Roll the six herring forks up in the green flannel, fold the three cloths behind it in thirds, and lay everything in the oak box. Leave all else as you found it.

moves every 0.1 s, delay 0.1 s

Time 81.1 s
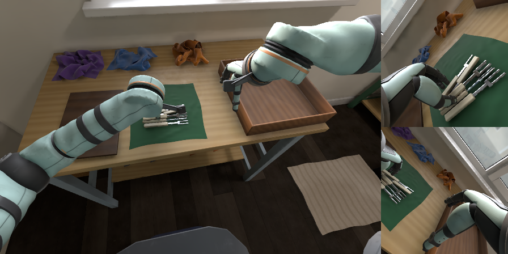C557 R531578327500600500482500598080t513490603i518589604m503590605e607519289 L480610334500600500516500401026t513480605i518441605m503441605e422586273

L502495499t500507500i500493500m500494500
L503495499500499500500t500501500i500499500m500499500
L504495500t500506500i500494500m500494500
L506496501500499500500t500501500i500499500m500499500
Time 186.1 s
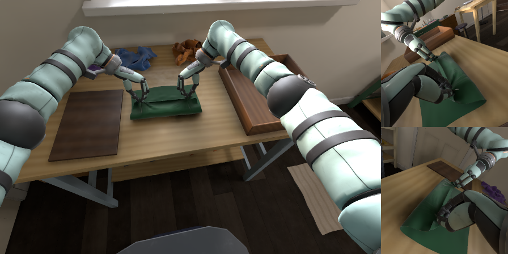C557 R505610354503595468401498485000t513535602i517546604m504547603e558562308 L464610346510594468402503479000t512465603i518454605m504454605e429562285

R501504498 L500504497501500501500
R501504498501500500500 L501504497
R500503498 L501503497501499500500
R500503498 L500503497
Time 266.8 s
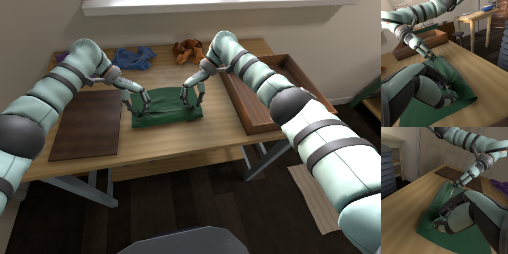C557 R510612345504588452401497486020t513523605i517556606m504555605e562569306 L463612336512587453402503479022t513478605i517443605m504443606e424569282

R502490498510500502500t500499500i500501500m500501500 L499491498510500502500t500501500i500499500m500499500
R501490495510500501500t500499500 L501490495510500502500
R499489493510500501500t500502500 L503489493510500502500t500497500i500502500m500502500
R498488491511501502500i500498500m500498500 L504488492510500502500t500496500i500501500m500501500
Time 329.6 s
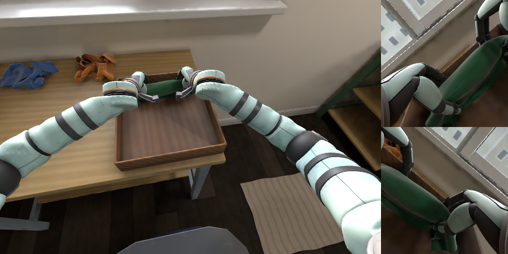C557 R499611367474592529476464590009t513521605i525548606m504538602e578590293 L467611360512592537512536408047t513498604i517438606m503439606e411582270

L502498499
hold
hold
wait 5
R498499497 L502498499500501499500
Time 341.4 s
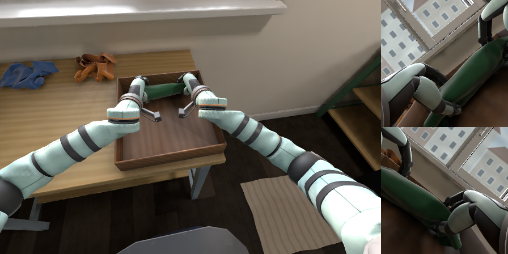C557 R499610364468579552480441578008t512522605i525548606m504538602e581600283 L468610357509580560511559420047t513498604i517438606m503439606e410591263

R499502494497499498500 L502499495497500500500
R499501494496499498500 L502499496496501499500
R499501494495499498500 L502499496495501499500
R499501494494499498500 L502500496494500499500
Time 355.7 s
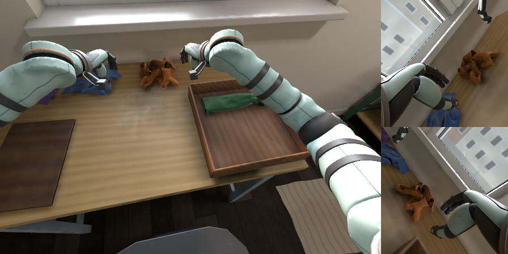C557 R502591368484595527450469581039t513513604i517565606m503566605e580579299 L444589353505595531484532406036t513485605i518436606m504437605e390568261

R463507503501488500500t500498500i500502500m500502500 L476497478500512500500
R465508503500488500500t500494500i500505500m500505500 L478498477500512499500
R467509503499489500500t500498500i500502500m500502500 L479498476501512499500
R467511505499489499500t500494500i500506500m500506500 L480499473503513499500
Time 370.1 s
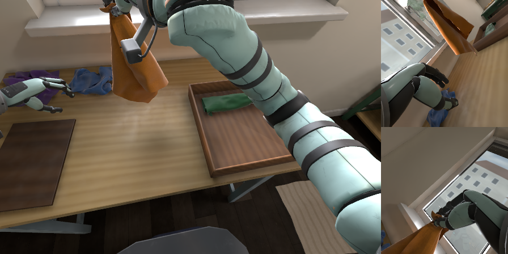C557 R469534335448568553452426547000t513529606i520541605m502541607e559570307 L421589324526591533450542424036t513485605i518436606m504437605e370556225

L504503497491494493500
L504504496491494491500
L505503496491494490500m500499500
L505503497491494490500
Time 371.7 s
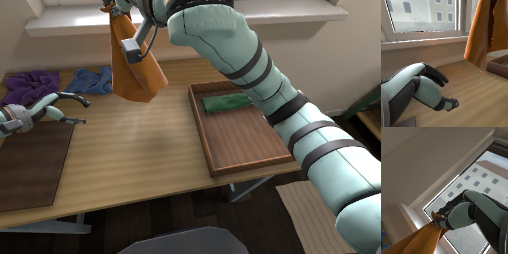C557 R469534335448568553452426547000t513529606i520541605m502541607e559570307 L432596322571568517506519402039t513486605i518435606m504434605e371558226

L510502501498491487500t500502500m500499500
L512502500499491486500
L514501501499491485500i500499500m500499500
L514501502500490484500
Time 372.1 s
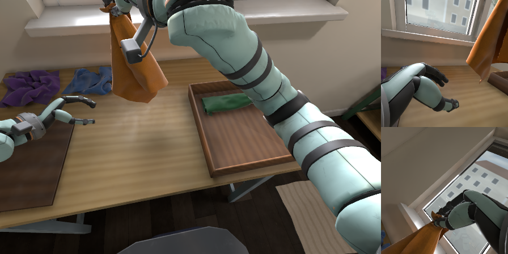C557 R469534335448568553452426547000t513529606i520541605m502541607e558570307 L436598323581553525522513403042t512488605i518434606m504433605e372563225

L514501503500489484500t500501500i500498500m500499500
L515501503501489485500
L516502503502490486500t500501500m500499500
L516502504502490487500
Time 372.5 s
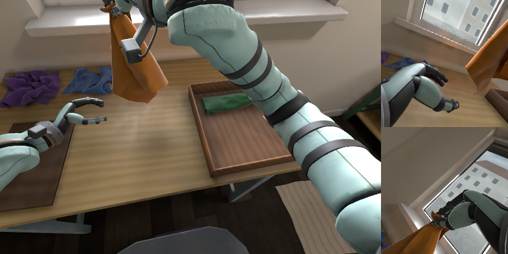C557 R469534335448568553452426547000t513529606i520541605m502541607e559570307 L443598325586533539539506408043t512489605i518432606m504433605e382589220

L516501504502491488500t500501500i500499500m500499500
L516501505503492490500
L517501505502494493500
L517501505501496496500
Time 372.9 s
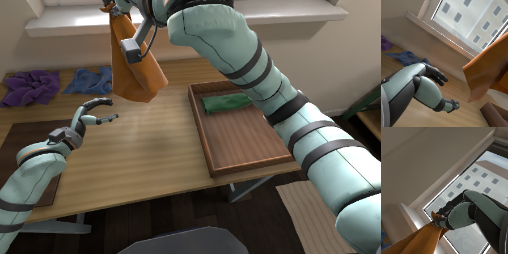C557 R469534335448568553452426547000t513529606i520541605m502541607e558570307 L449599328585517551551501414045t512489605i518432606m504432605e399608217

L517501506501498497500
L516500507
L516500507
L516501508
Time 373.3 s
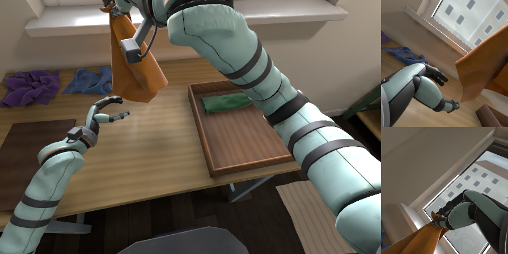C557 R469534335448568553452426547000t513529606i520541605m502541607e558570307 L456600331584514553553500415045t512489605i518432606m504432605e410614219

L515501509
L513500507
L510500505
L505499502
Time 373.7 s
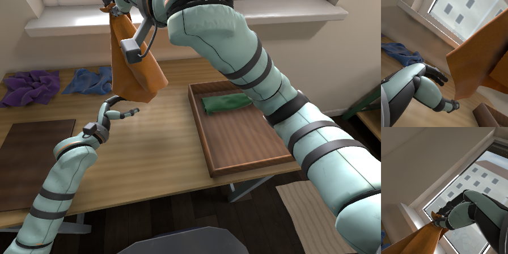C557 R469534335448568553452426547000t513529606i520541605m502541607e558570307 L462601334584514553553500415045t512489605i518432606m504432605e416617223

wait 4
L500499499
hold
hold
hold
L503499501
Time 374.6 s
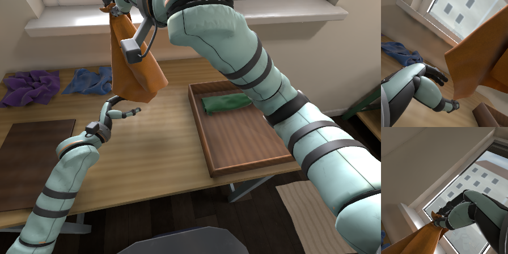C557 R469534335448567553452426547000t513529606i520541605m502541607e558570307 L462601335584514553553500415045t512489605i518432606m504432605e417617224

L506499503
L509500505
L512501507
L513500507
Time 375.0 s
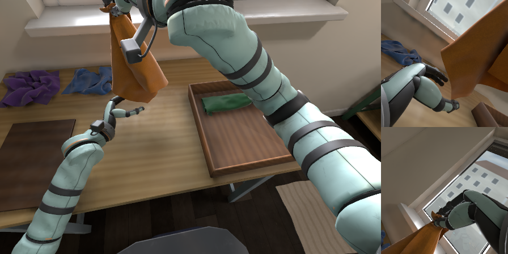C557 R469534335448568553452426547000t513529606i520541605m502541607e558570307 L465602337584514553553500415045t512489605i518432606m504432605e420617226

L500499500
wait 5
Lt501499500i500502500m500502500
Lt501495500i500505500m500505500
hold
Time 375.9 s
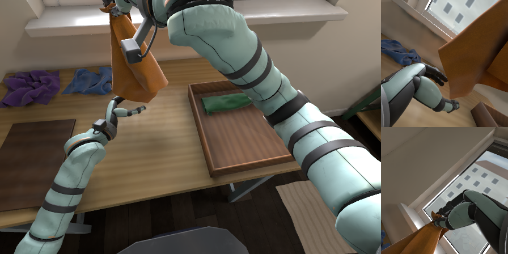C557 R469534335448567553452426547000t513529606i520541605m502541607e558570307 L465601337584514553553500415045t512489605i518432606m504432605e421617227

Lt500495500i500505500m500505500
Lt500495500i500506500m500505500
Lt500495500i500506500m500505500
Lt500495500i500506500m500505500
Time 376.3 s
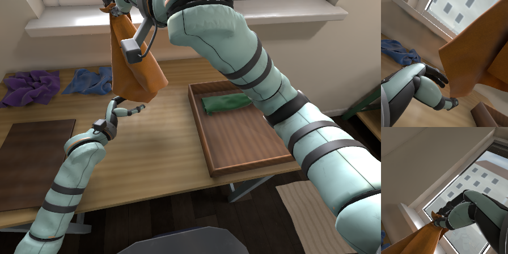C557 R469534335448567553452426547000t513529606i520541605m502541607e558570307 L465601337584514553553500415034t513484605i518438606m504438605e421617227

Lt500495500i500507500m500505500
Lt500494500i500507500m500505500
Lt500494500i500507500m500505500
Lt500494500i500507500m500505500
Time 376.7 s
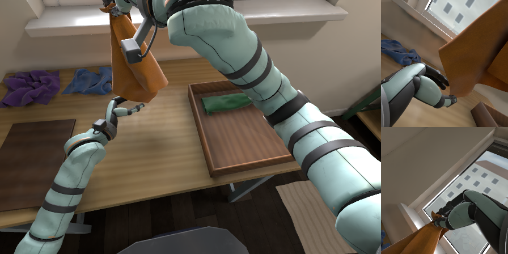C557 R469534335448567553452426547000t513529606i520541605m502541607e558570307 L465601337584514553553500415021t513478605i518446606m504444605e421617227

Lt500494500i500507500m500505500
Lt499494500i500507500m500505500
Lt499494499i500507499m500505500
Lt500494499m500505500
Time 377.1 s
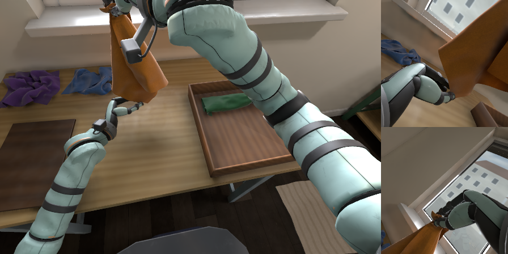C557 R469534335448567553452426547000t513529606i520541605m502541607e558570307 L465601337584514553553500415007t513472605i518453606m504450605e421617227

Lt500494500m500505500
Lt500495500i500505499m500505500
Lt500494500m500505500
Lt500492499m500506500
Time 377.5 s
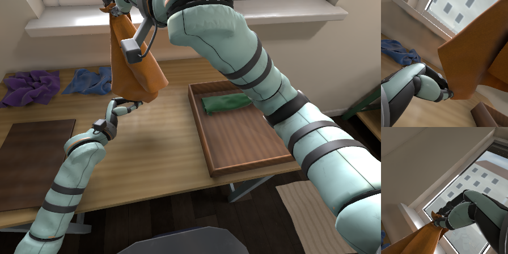C557 R469534335448567553452426547000t513529606i520541605m502541607e558570307 L465601337584514553553500415000t512467605i518456606m504456606e421617227

Lt501494499i499503499m500504500
Lt502490497i499506498m500502499
Lt503483495i498510496m500504497
Lt503480494i498512495m500505497
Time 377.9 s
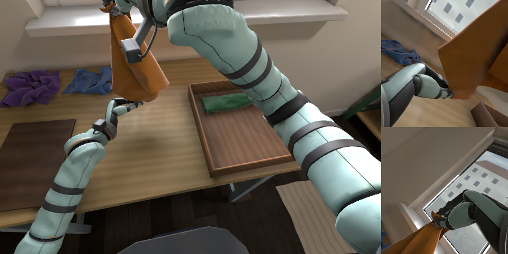C557 R469534335448567553452426547000t513529606i520541605m502541607e558570307 L465601337584514553553500415000t511467606i518458605m504460606e421617227

hold
hold
hold
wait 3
Le493497502
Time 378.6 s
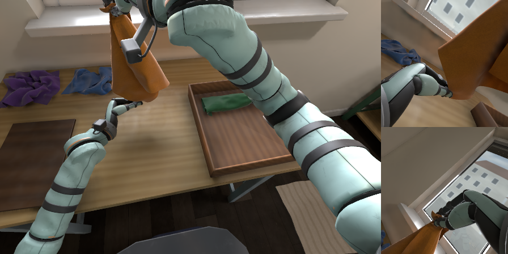C557 R469534335448567553452426547000t513529606i520541605m502541607e558570307 L465601337584514553553500415000t511466606i518458605m503460605e421617227

Le479490506
Le469484510
Le467482512
Le469480512
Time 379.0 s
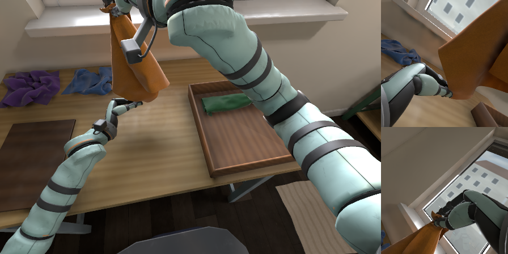C557 R469534335448567553452426547000t513529606i520541605m502541607e558570307 L465602337584514553554500416000t511466606i518458605m503460605e413614228

Le472478513
Le474477514
Le476476516
Le477473517
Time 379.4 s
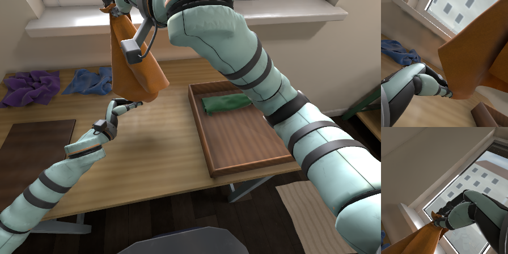C557 R469534335448567553452426547000t513529606i520541605m502541607e558570307 L465602337584514553554500416000t511466606i518458605m503460605e401605234

Le479471519
Le485477515
hold
hold
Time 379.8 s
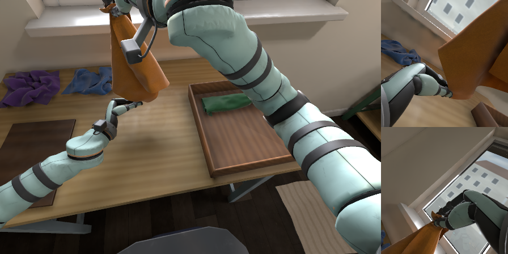C557 R469534335448568553452426547000t513529606i520541605m502541607e558570307 L465602337584514553554500416000t511466606i518458605m503460605e392594240

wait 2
Lt503484495i499510496m500502498
Lt503497499i500498500m500492501
Lt502513500i500484501m500482501
Lt503520500i499479501m500483500
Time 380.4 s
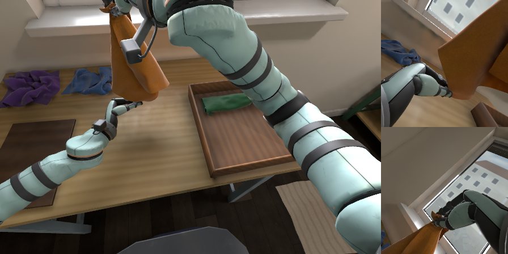C557 R469534335448567553452426547000t513529606i520541605m502541607e558570307 L465602337584514553553500415000t510465605i520459605m503458605e392594240

Lt502522498i498478498m501484499
Lt501513498i499487498m500490499
Lt500506499i499495499
Lt500501500m500497500
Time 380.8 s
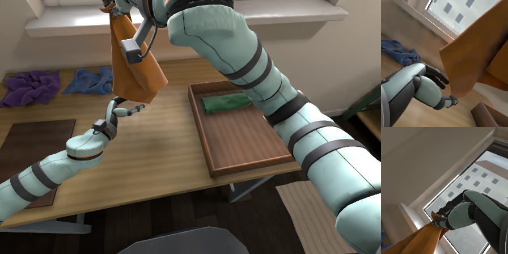C557 R469534335448567553452426547000t513529606i520541605m502541607e558570307 L465602337584514553553500415033t513484604i518437605m503439605e392594240

hold
hold
hold
hold
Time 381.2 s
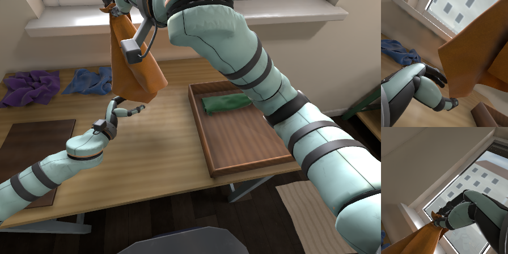C557 R469534335448568553452426547000t513529606i520541605m502541607e558570307 L465602337584514553553500415036t513485604i517436605m503436605e392594240

hold
hold
hold
hold
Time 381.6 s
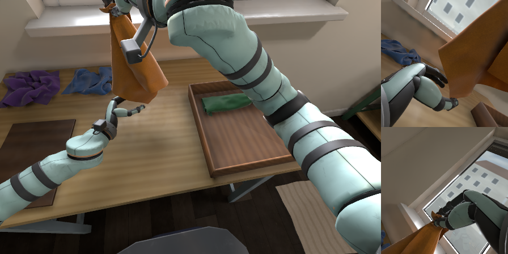C557 R469534335448568553452426547000t513529606i520541605m502541607e558570307 L465602337584514553553500415036t513485604i517436605m503436605e392594240

L502499500
L504499501
L507499502
L509499503e510508504
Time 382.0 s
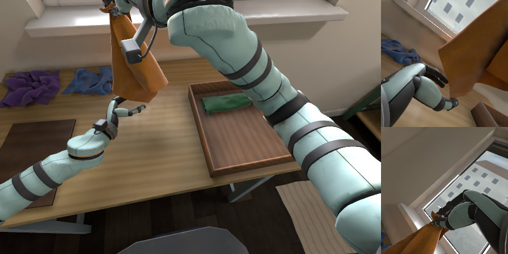C557 R469534335448568553452426547000t513529606i520541605m502541607e558570307 L466602338584514553553500415036t513485604i517436605m503436605e393594241

L509499504e511509504
L509499504e510508504
L507499503e509506504
L505499502e507505502
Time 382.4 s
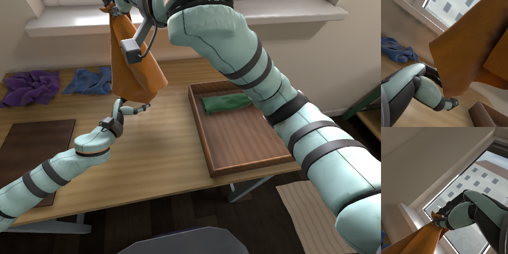C557 R469534335448568553452426547000t513529606i520541605m502541607e558570307 L470602339584514553553500415036t513485604i517436605m503436605e397597242

hold
hold
hold
Lt500495500i500505500m500505500
hold
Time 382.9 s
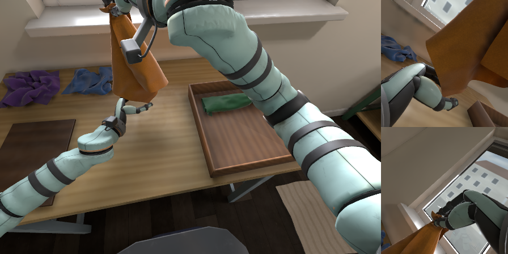C557 R469534335448567553452426547000t513529606i520541605m502541607e558570307 L471602340584514553553500415036t513485604i517436605m503436605e398598243

Lt500495500m500505500
Lt500496500i500504500m500505500
Lt500496500i500504500m500505500
Lt500496500i500504500m500505500
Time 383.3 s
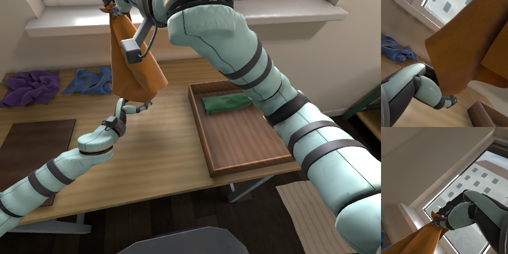C557 R469534335448568553452426547000t513529606i520541605m502541607e558570307 L471602340584514553553500415025t513480604i517441605m503442605e398598243

Lt500496500i500505500m500505500
Lt499496500i500504500m500505500
Lt499496500i500505500m500505500
Lt500496500i500505500m500505500
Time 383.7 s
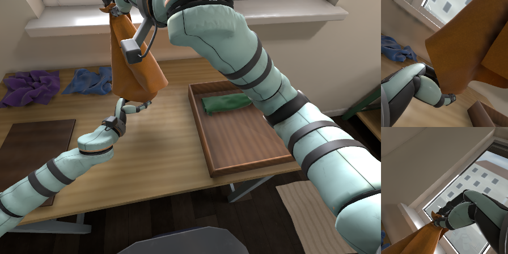C557 R469534335448567553452426547000t513529606i520541605m502541607e558570307 L471602340584514553553500415015t513475605i517447605m503448605e398598243

Lt500495500i500505500m500505500
Lt500495500i500505500m500505500
Lt500495500i500505500m500505500
Lt500495500i500505500m500504500
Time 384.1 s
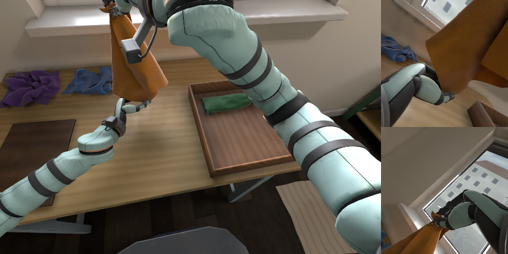C557 R469534335448567553452426547000t513529606i520541605m502541607e558570307 L471602340584514553553500415005t513470605i517452605m503454605e398598243

Lt500495500i500505500m500505500
Lt500495500i500506499m500505500
Lt500494499i500506498m500505499
Lt500492499m500504499
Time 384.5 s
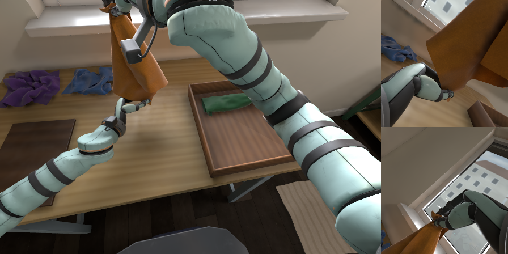C557 R469534335448567553452426547000t513529606i520541605m502541607e558570307 L471602340584514553553500415000t513467605i518456606m503458606e398598243

Lt500492497m500504498
Lt501487495i499508497m501505497
Lt501484494i499511496m501506497
Lt501484494
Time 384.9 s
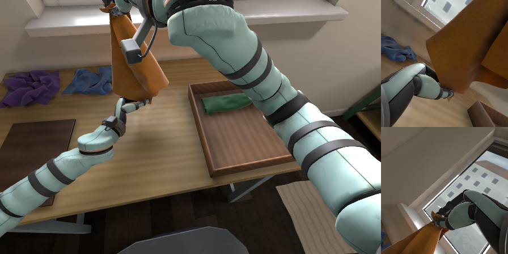C557 R469534335448567553452426547000t513529606i520541605m502541607e558570307 L471602340584514553553500415000t513466605i518457606m503460606e398598243

hold
Lt501484494i498510496m501505497
hold
hold
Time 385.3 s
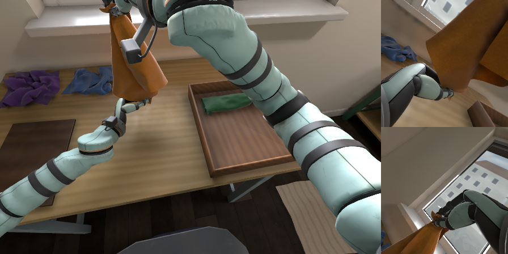C557 R469534335448567553452426547000t513529606i520541605m502541607e558570307 L471602340584514553553500415000t514466605i519459605m503462605e398598243

Lt500483494
hold
hold
hold
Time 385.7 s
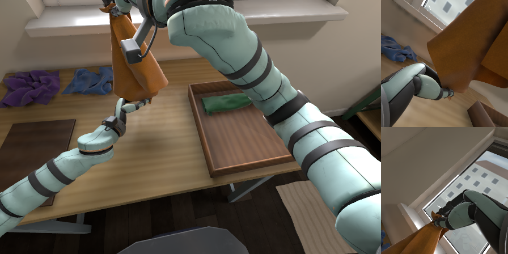C557 R469534335448567553452426547000t513529606i520541605m502541607e558570307 L471602340584514553553500415000t514466605i520458605m504462605e398598243

R503498499 L497495498500501503500
R505498500 L493490497499503507500e485482506
R507499500 L488484496497505510500e477471507
R509500500 L484480494497505513500e473462508
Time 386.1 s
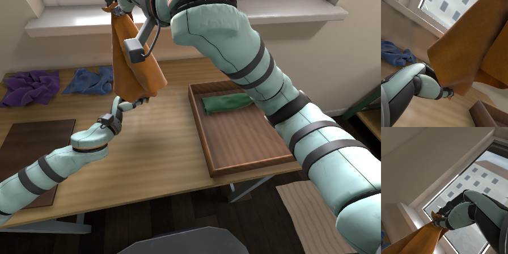C557 R470534335448568553452426547000t513529606i520541605m502541607e559570307 L469600339584520550551502414000t514466605i520458605m504462605e395595244

R510500500 L483478493498506514500e473456507
R511500500 L483477493498506515500e476452506
R512501501 L483476493498505515500e479449505
R513503501 L482475493499504515500e481447502
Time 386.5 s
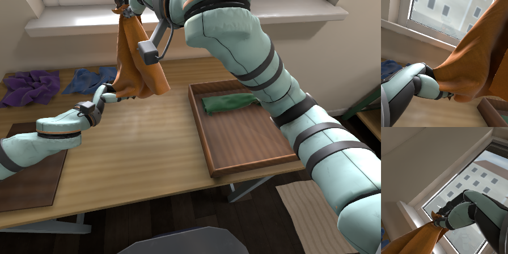C557 R474534335448567553452426547000t513529606i520541605m502541607e563571306 L461591337581540542542509410000t514466605i520458605m504462605e383577246

R514505502499501499500 L480474492500504515500
R516507502498502498500 L478473492500504516500
R518509502498502498500 L477473491501504516500
R518511503498502498500 L477472490501503516500
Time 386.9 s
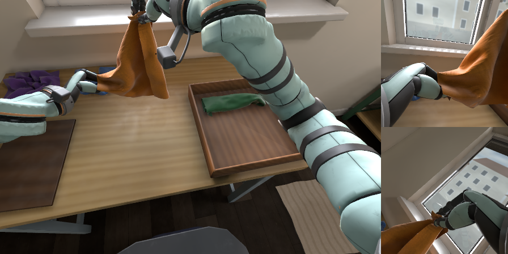C557 R481538337450569552452428550000t513529606i520541605m502541607e569573305 L451581333572558538534518408000t514465605i520458605m504462605e376554244

R518512503498502497500 L479472491502502515500
R517514503497503497500 L480471491503502515500
R514515502496503497500 L484470491503502516500
R512515501496503497500 L487468492503502516500
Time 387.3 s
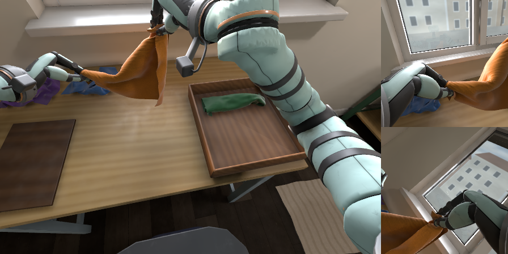C557 R488545338455573551451432554000t513529606i520541605m502541607e575575303 L441570330558572539526529408000t513465605i520458605m504462605e373536237

R509515501497503497500 L493468493504502515500
R504516500497502497500 L497467494504502515500
R500517499495501498500 L501465494505502515500
R497518499494500500500 L503463494506502515500
